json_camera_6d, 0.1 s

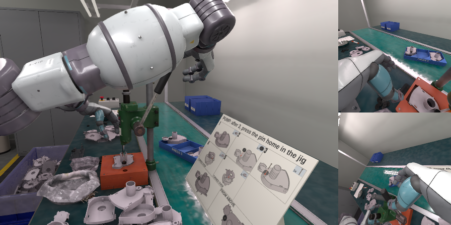R 31 -136 701, -65 26 72, 76 23 61, 56, tips 22 20 153, 30 96 155, 6 97 155. L -260 92 1009, 45 89 4, -29 20 -94, 86, tips 22 -5 153, 34 -112 155, 9 -112 155. Base. Camera 1231, 1 -97 -23
{"right": {"position": [0.031, -0.136, 0.701], "rotation": [0.007, -0.939, 0.343, 0.763, 0.227, 0.606], "gripper": 0.056, "thumb": [0.022, 0.020, 0.153], "index": [0.030, 0.096, 0.155], "middle": [0.006, 0.097, 0.155]}, "left": {"position": [-0.260, 0.092, 1.009], "rotation": [0.842, -0.410, -0.350, -0.294, 0.195, -0.936], "gripper": 0.086, "thumb": [0.022, -0.005, 0.153], "index": [0.034, -0.112, 0.155], "middle": [0.009, -0.112, 0.155]}, "base": [0.000, 0.000, 0.000]}

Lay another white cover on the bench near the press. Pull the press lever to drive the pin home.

{"right": {"position": [0.030, -0.137, 0.701], "rotation": [0.006, -0.939, 0.343, 0.763, 0.226, 0.606], "gripper": 0.057, "thumb": [0.021, 0.020, 0.153], "index": [0.030, 0.096, 0.155], "middle": [0.006, 0.096, 0.155]}, "left": {"position": [-0.280, 0.075, 1.064], "rotation": [0.894, -0.365, -0.261, -0.207, 0.181, -0.961], "gripper": 0.088, "thumb": [0.022, -0.004, 0.153], "index": [0.034, -0.113, 0.154], "middle": [0.009, -0.112, 0.154]}, "base": [0.000, 0.000, 0.000]}
